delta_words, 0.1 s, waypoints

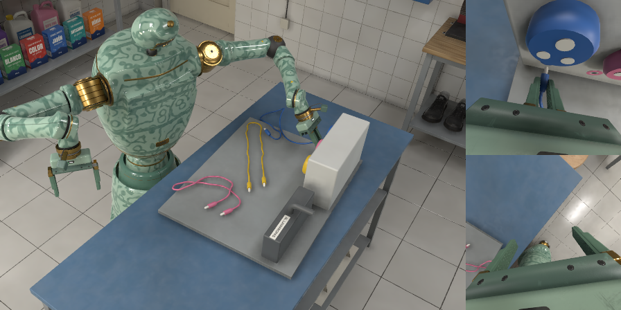R -424 1071 1058, 6 98 -19, -96 1 -28, 110. L 395 1234 1507, 51 79 -32, -52 -1 -85, 14. Base. Camera 2057, 3 65 76, 100 -4 0

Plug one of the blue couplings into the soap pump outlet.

R right 0 L right 10 near 6 cw 1 close 14 B500500500
